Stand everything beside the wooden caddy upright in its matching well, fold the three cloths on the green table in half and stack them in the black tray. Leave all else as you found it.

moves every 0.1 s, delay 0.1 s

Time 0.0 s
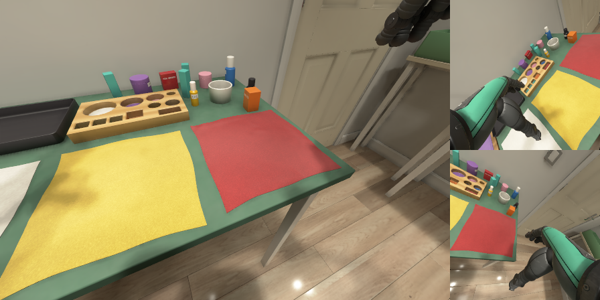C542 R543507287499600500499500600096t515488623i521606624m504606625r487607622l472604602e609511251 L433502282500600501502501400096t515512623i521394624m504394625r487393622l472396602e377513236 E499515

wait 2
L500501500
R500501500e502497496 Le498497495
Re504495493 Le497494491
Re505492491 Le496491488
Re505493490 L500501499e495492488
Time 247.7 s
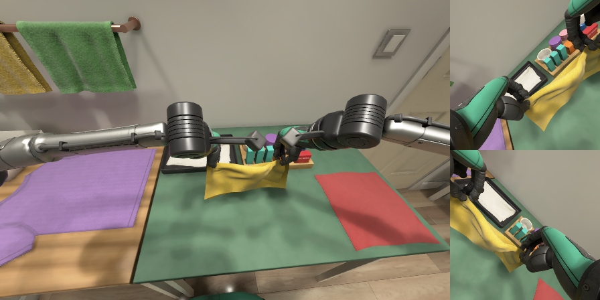C544 R543583327500600500474500596000t517545621i523559625m505556624r490543556l478542551e624536264 L493583322500600500492501400000t519450620i524439626m506448623r490457556l478458551e406543280 E495536

R476499501 L476499502
R477499502 L477499503
R477499503501500499500 L476499504e482496484
R477499505 L477500504e483495484
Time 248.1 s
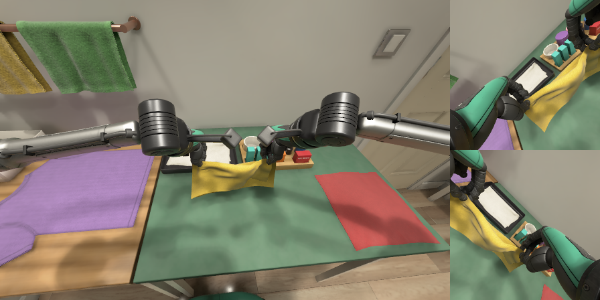C544 R535583327500600500474500596000t517545621i523559625m505556624r490543556l478542551e620536271 L485582322500600500492500400000t519450620i524439626m506448623r490457556l478458551e400543276 E495536

R477499506 L477500505
R478499506 L477500506
R478499507 L477499508
R478499508 L478499508
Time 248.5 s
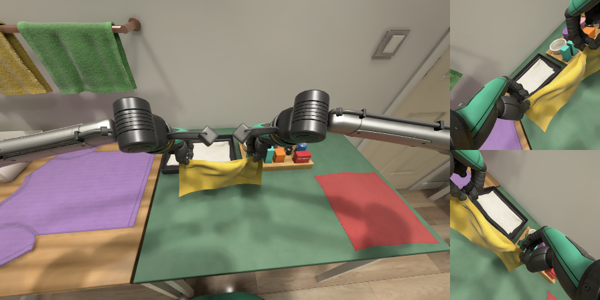C544 R526583330500600500474500596000t517545621i523559625m505556624r490543556l478542551e613537280 L476583325500600500492500400000t519450620i524439626m506448623r490457556l478458551e394542269 E495536

R479500509 L479500509
R481500509 L480500509
R482499508 L482499509
R484499508e485497512 L484499509
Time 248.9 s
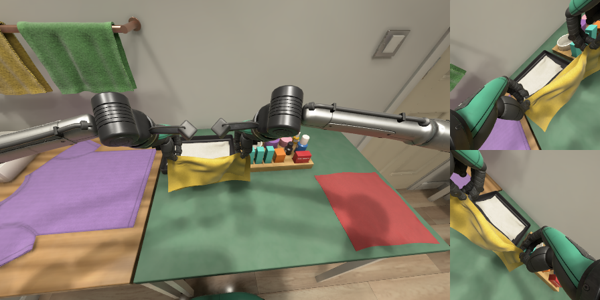C544 R517583333501600500474500596000t517545621i523559625m505556624r490543556l478542551e606538287 L468583328500600500492500400000t519450620i524439626m506448623r490457556l478458551e389541264 E495536

R487499508 L486500508
R489500507 L488500506
R490500505 L490500505
R492500504 L492499504
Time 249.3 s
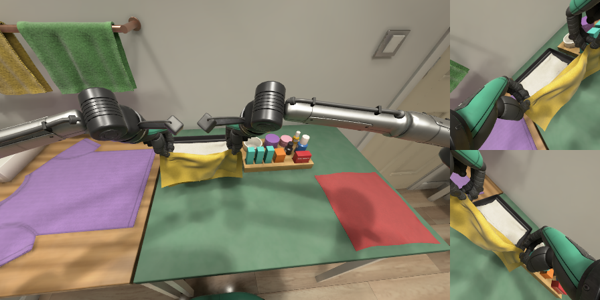C544 R511583337500600500474500596000t517545621i523559625m505556624r490543556l478542551e600537292 L461582332500600500492500400000t519450620i524439626m506448623r490457556l478458551e387541260 E495536

R494499503 L494500504
R496499502 L496499503
R498499501 L498500502
hold
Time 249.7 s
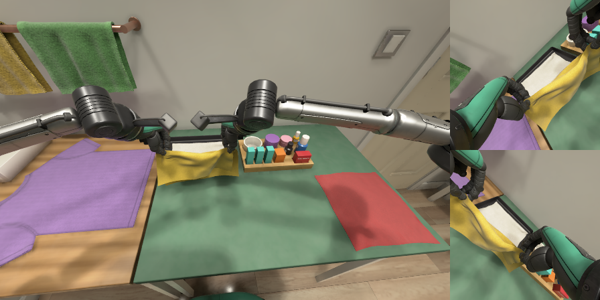C544 R509583338500600500474500596000t517545621i523559625m505556624r490543556l478542551e598537293 L459583333500600500492500400000t519450620i524439626m506448623r490457556l478458551e386541260 E495536

R500500500
hold
hold
hold
